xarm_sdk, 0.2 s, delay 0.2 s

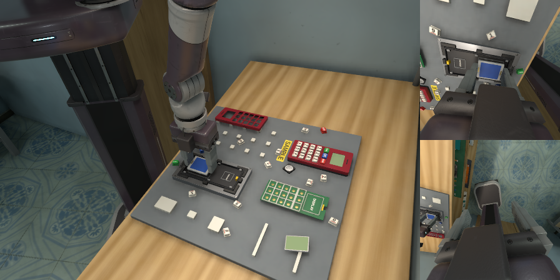R 342 -76 287, 0 0 -100, 0 -100 0, 94. L 216 337 51, 0 0 -100, -46 -89 0, 54. Base. Camera 716 427 572, -74 -9 -67, -1 99 -12
right.set_servo_cartesian([341.6, -76.5, 286.7, 179.9, 0.1, 0.0])
right.set_gripper_position(850)
left.set_servo_cartesian([215.9, 336.6, 50.6, -179.9, -0.2, -27.3])
left.set_gripper_position(490)
base.move(0.0, 0.0, 0.0)

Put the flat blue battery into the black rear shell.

right.set_servo_cartesian([341.6, -76.6, 286.7, 180.0, 0.0, 0.0])
left.set_servo_cartesian([215.7, 337.6, 46.0, -179.8, -0.2, -27.3])
left.set_gripper_position(455)
